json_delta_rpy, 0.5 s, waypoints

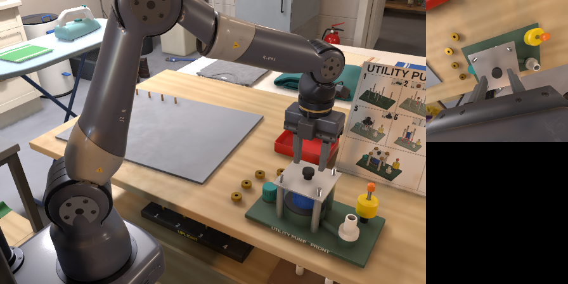R 414 -312 162, 0 -1 -100, -4 -100 1, 46. Base. Camera -275 -528 651, 70 47 -53, 54 -84 -4

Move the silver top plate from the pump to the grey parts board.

{"arm": {"position": {"x": -0.3, "y": 0.2, "z": -30.9}}, "base": {"forward": 0.2, "left": 0.3, "turn_left": 0.0}}
